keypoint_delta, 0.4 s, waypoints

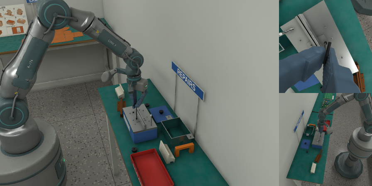R -43 729 1059, 1 100 2, -88 0 47, 3. Base. Camera 898, -2 53 85, 100 3 0

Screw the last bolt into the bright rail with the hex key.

R500498500496499502504499498
